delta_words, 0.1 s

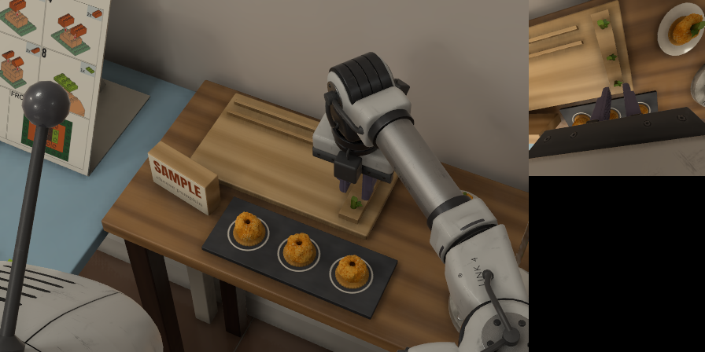R 102 986 741, 4 100 8, 90 0 -44, 22. Camera 1840, -2 79 61, 100 3 0

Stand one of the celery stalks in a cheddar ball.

R left 1 down 5 away 1 tipaway 0
